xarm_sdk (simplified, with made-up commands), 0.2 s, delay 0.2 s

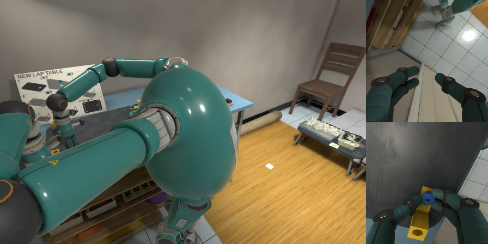R 491 32 890, 6 5 -100, -86 51 -3, 13, tips 0 -15 144, 12 15 146, -12 14 146. L 307 316 1016, 0 -1 -100, -94 34 -1, 27, tips 0 23 145, 12 -21 147, -12 -21 147. Base. Camera -116 626 1466, 13 -83 -54, -99 -15 -1
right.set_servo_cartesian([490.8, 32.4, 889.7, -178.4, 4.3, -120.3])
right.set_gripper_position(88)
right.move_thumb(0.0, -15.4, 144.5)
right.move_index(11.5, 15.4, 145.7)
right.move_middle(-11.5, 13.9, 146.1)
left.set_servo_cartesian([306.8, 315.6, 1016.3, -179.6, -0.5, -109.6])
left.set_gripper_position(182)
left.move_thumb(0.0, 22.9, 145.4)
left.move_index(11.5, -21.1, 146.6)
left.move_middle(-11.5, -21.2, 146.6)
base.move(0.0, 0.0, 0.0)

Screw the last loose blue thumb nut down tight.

right.set_servo_cartesian([490.2, 30.6, 889.5, -182.4, 3.5, -170.0])
right.set_gripper_position(0)
right.move_thumb(0.0, -2.9, 139.7)
right.move_index(11.5, 5.5, 142.7)
right.move_middle(-11.5, 3.1, 142.0)
left.set_servo_cartesian([306.8, 315.4, 1016.3, -179.6, -0.5, -109.6])
left.move_index(11.5, -20.8, 146.5)
left.move_middle(-11.5, -21.0, 146.6)
base.move(0.0, -0.1, 0.0)
